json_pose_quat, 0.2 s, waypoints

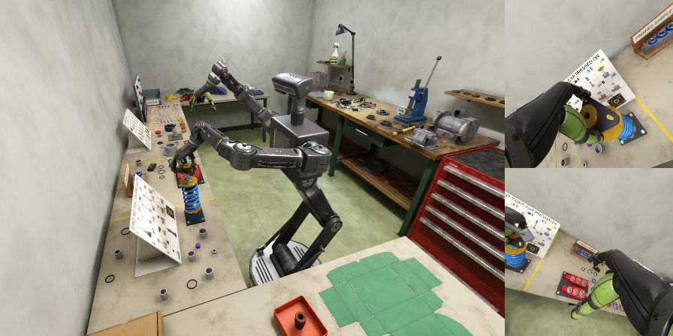R 400 -361 524, 0 0 -100, 98 -20 0, 96, tips 15 -13 123, 24 106 124, 6 106 125, -10 41 66, -22 39 60. L 557 -123 317, 0 1 -100, -100 3 0, 81, tips 15 -1 125, 24 -97 127, 5 -97 125, -10 -43 56, -22 -42 51. Base. Camera 607 951 929, -30 -80 -51, -94 35 0
{"right": {"position": [0.400, -0.361, 0.524], "rotation": [0.000, -0.776, -0.631, 0.001], "gripper": 0.096, "thumb": [0.015, -0.013, 0.123], "index": [0.024, 0.106, 0.124], "middle": [0.006, 0.106, 0.125], "ring": [-0.010, 0.041, 0.066], "little": [-0.022, 0.039, 0.060]}, "left": {"position": [0.557, -0.123, 0.317], "rotation": [0.004, -0.696, 0.718, 0.001], "gripper": 0.081, "thumb": [0.015, -0.001, 0.125], "index": [0.024, -0.097, 0.127], "middle": [0.005, -0.097, 0.125], "ring": [-0.010, -0.043, 0.056], "little": [-0.022, -0.042, 0.051]}, "base": [0.000, 0.000, 0.000]}

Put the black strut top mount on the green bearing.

{"right": {"rotation": [0.001, -0.776, -0.631, 0.002], "little": [-0.021, 0.039, 0.060]}, "left": {"position": [0.556, -0.123, 0.312], "gripper": 0.066, "thumb": [0.016, -0.035, 0.122], "index": [0.021, -0.083, 0.129], "middle": [0.007, -0.077, 0.123], "little": [-0.022, -0.042, 0.050]}}
